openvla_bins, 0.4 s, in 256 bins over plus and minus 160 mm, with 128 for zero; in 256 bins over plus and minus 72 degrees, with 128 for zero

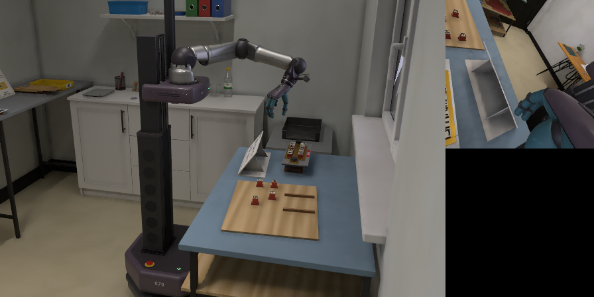R 250 -159 2087, 0 94 35, -87 17 -45, 52, tips 15 13 124, 24 80 125, 7 80 125, -10 40 66, -22 39 59. Base. Camera 750, 1 -94 -34

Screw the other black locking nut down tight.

123 128 129 128 128 128 138 128 128 128 128 128 128 128 128 128 128 128 128 128 128 128 128 128 128
